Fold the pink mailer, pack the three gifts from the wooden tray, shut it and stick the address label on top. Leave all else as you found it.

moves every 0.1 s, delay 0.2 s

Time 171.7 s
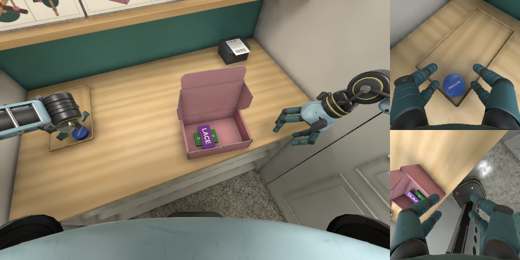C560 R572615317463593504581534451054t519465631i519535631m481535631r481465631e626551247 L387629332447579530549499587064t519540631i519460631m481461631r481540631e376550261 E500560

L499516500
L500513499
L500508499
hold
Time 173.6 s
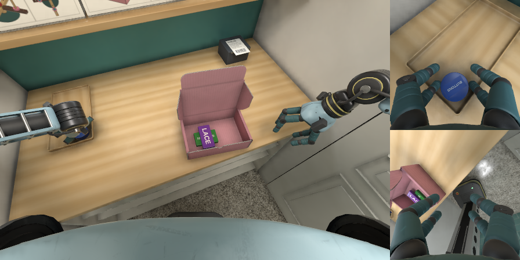C560 R572615317463593504581534451054t519465631i519535631m481535631r481465631e626551247 L387636332447579530549500587053t519535631i519465631m481465631r481535631e377552264 E500560

Lt500502501i500496501m500500501r500500501
hold
hold
L500499499r500499500
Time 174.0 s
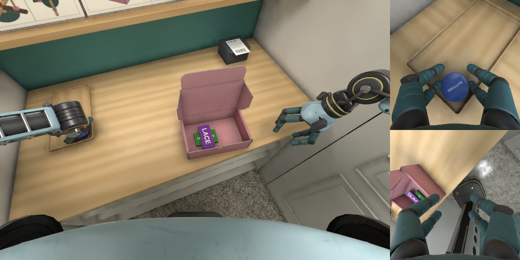C560 R572615317463593504581534451054t519465631i519535631m481535631r481465631e626551247 L387636332447579530549499587045t519531631i519470631m481466632r481534631e377552264 E500560

L500495499m500502499r500498500
L500489499
L502479499m500502499
L507471497500502501500
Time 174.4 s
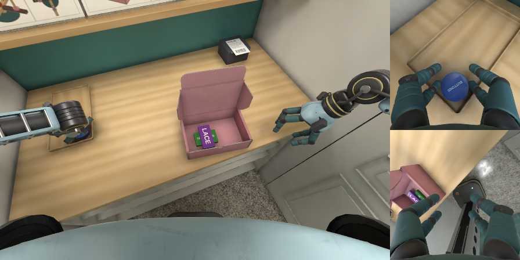C560 R572615317463593504581534451054t519465631i519535631m481535631r481465631e626551247 L387634332447579530549499587049t519533631i519468631m481467631r481534632e377552263 E500560

L525473492499507501500
L545479486499512501500m500499501e501495504
L560486483499515501500e505496514
L565490481499517501500m500499500e509496522
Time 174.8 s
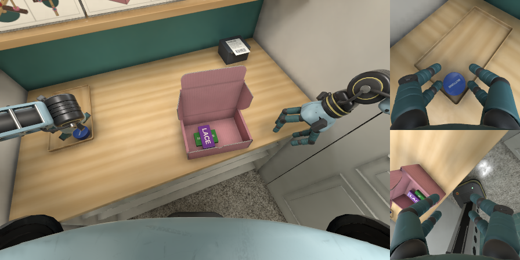C560 R572615317463593504581534451054t519465631i519535631m481535631r481465631e626551247 L392626331448579533553500585049t519533631i519467631m481468631r481533632e376550261 E500560

L567492481499517501500e513500528
L567492481499518501500e518500534
L567492480499518501500
L567492480499518501500
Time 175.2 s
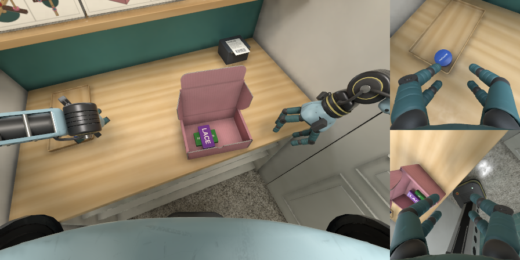C560 R572615317463593504581534451054t519465631i519535631m481535631r481465631e626551247 L415622325454578542569502572049t519533631i519467631m481467631r481533632e379549270 E500560

L567492480499517501500
L567492480498517501500e541501547
L568492480498518501500
L567492481499518501500
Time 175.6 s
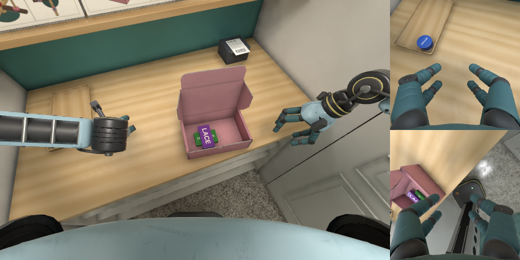C560 R572615317463593504581534451054t519465631i519535631m481535631r481465631e626551247 L439619318463578551583504555049t519533631i519467631m481467631r481533632e391550285 E500560

L568492482499517500500e559500539
L567493483499516500500e565493535
Re500500501 L566495489499514499500e567484529
L564497496500511498500e562487521
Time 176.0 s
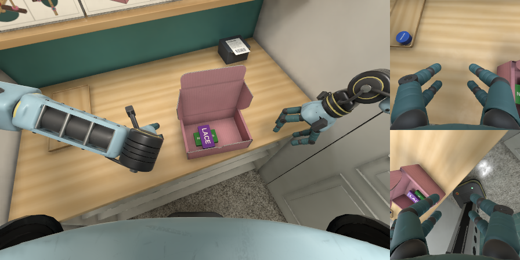C560 R572615317463593504581534451054t519465631i519535631m481535631r481465631e626551247 L464616312473578556593506536049t519533631i519467631m481467631r481533632e411550300 E500560

L562499504500508496500
L560501509501506495500
L556502515501504495500
L550503520501503496500
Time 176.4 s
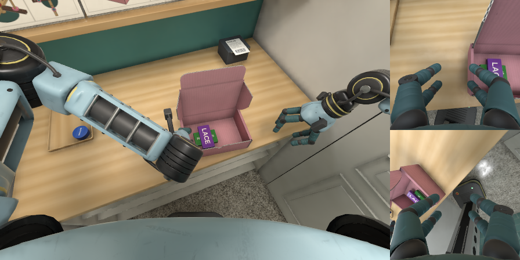C560 R572615317463593504581534451054t519465631i519535631m481535631r481465631e626551247 L486615312482578559597504524049t519533631i519467631m481467631r481533632e431547306 E500560

L540503527
L529503531
L520502530
L513502524
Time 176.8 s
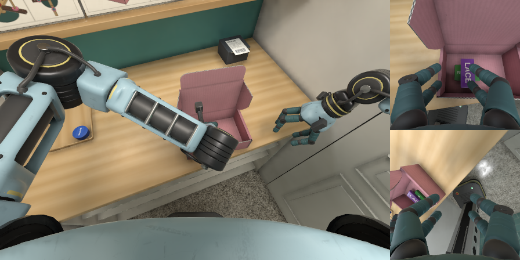C560 R572615317463593504581534451054t519465631i519535631m481535631r481465631e626551247 L504616320486579560598501522049t519533631i519467631m481467631r481533632e442549306 E500560

L507501514
hold
hold
hold
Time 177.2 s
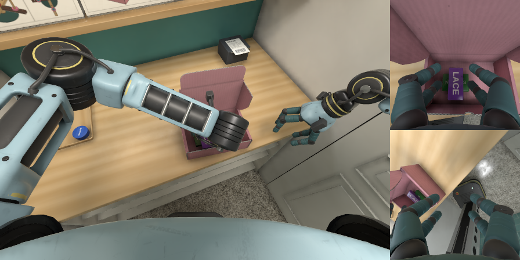C560 R572615317463593504581534451054t519465631i519535631m481535631r481465631e626551247 L509617327486579560598501521049t519533631i519467631m481467631r481533632e445550306 E500560

hold
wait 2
L498500500
hold
hold
